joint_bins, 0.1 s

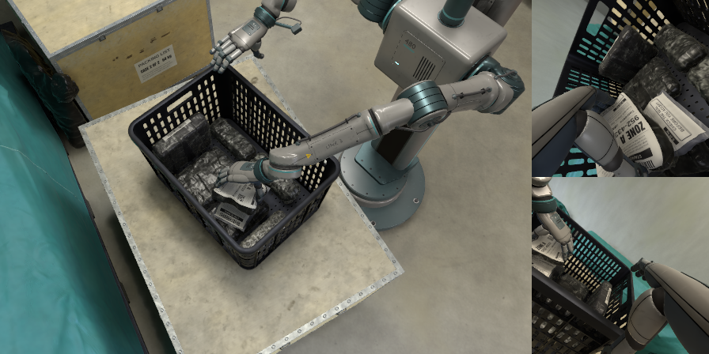R joints 112 100 85 133 -96 -66 56, 502 -321 309, 35 0 -94, 93 4 35, 93, tips 14 -36 105, 21 130 99, 4 132 103, -12 132 99, -32 124 77. L joints 116 -14 18 50 28 -36 -66, 705 -79 168, 31 10 -95, -32 95 0, 93, tips 17 10 122, 21 -105 118, 4 -106 123, -12 -111 116, -28 -98 100. Torso joints 640. Camera 975 313 1256, -29 -31 -90, -76 65 2

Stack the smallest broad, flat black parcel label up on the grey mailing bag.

128 128 128 128 128 128 128 255 128 128 128 128 128 128 128 128 128 128 128 128 128 128 128 128 128 128 128 128 128 128 234 128 128 128 128 128 128 128 128 128 128 128 128 128 128 128 128
